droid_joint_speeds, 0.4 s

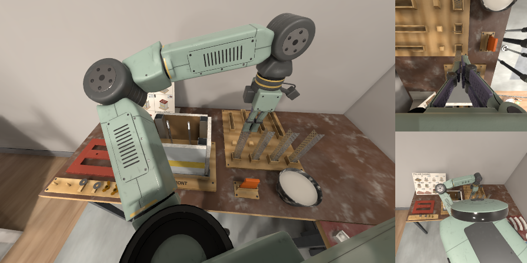R joints -17 114 65 114 58 101 6, 481 -283 218, 0 0 -100, -93 37 0, 1. Torso joints 611. Base. Head -17 47. Camera 232 -24 528, 65 -20 -73, -30 -95 0

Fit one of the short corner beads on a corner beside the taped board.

[-0.04, 0.09, -0.14, -0.29, -0.09, 0.23, 0.19, 1.00, 0.000, 0.000, 0.000, 0.000, 0.00, 0.00]
